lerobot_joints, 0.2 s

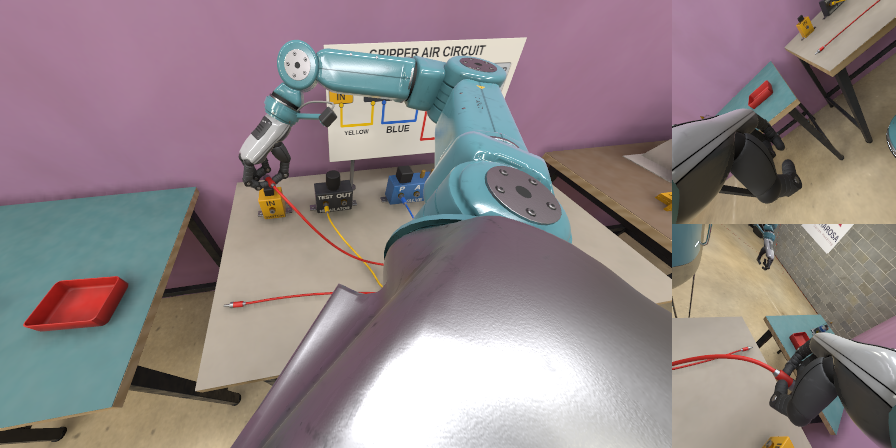R joints 108 82 -96 112 116 -65 -39, 407 -317 1101, 1 0 -100, 41 91 0, 1, tips 18 36 105, 19 58 107, 7 45 62. L joints 92 103 -104 127 97 -41 -28, 330 371 979, 0 0 -100, -73 68 0, 9, tips 18 -30 106, 18 -65 107, 7 -43 74. Torso joints 355. Base. Head -59 49. Camera 93 -67 1408, 34 -56 -75, -86 -52 0
{"right_j1.pos": 107.7, "right_j2.pos": 81.6, "right_j3.pos": -95.6, "right_j4.pos": 112.1, "right_j5.pos": 116.4, "right_j6.pos": -65.5, "right_j7.pos": -39.2, "right_grip.pos": 1, "right_thumb_x.pos": 18.0, "right_thumb_y.pos": 35.7, "right_thumb_z.pos": 105.4, "right_index_x.pos": 18.5, "right_index_y.pos": 57.7, "right_index_z.pos": 106.8, "right_middle_x.pos": 6.6, "right_middle_y.pos": 45.0, "right_middle_z.pos": 62.4, "left_j1.pos": 91.7, "left_j2.pos": 103.4, "left_j3.pos": -104.5, "left_j4.pos": 126.9, "left_j5.pos": 96.6, "left_j6.pos": -41.1, "left_j7.pos": -27.5, "left_grip.pos": 10, "left_thumb_x.pos": 18.1, "left_thumb_y.pos": -29.6, "left_thumb_z.pos": 105.8, "left_index_x.pos": 17.7, "left_index_y.pos": -64.7, "left_index_z.pos": 107.3, "left_middle_x.pos": 6.6, "left_middle_y.pos": -43.0, "left_middle_z.pos": 73.6, "t1.pos": 355.0, "forward.pos": 0.0, "left.pos": 0.0, "turn_left.pos": 0.0, "pan.pos": -58.8, "tilt.pos": 48.8}

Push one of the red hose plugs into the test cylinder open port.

{"right_j1.pos": 110.3, "right_j2.pos": 84.8, "right_j3.pos": -93.0, "right_j4.pos": 114.7, "right_j5.pos": 115.7, "right_j6.pos": -68.2, "right_j7.pos": -32.3, "right_grip.pos": 0, "right_thumb_x.pos": 20.5, "right_thumb_y.pos": 52.0, "right_thumb_z.pos": 95.9, "right_index_x.pos": 21.5, "right_index_y.pos": 41.7, "right_index_z.pos": 97.8, "right_middle_x.pos": 6.6, "right_middle_y.pos": 45.0, "right_middle_z.pos": 62.3, "left_j1.pos": 91.7, "left_j2.pos": 103.3, "left_j3.pos": -104.5, "left_j4.pos": 126.9, "left_j5.pos": 96.6, "left_j6.pos": -41.2, "left_j7.pos": -27.5, "left_grip.pos": 10, "left_thumb_x.pos": 18.2, "left_thumb_y.pos": -29.1, "left_thumb_z.pos": 105.8, "left_index_x.pos": 17.7, "left_index_y.pos": -64.8, "left_index_z.pos": 107.3, "left_middle_x.pos": 6.6, "left_middle_y.pos": -43.2, "left_middle_z.pos": 73.4, "t1.pos": 355.0, "forward.pos": 0.0, "left.pos": 0.0, "turn_left.pos": 0.0, "pan.pos": -58.8, "tilt.pos": 48.8}
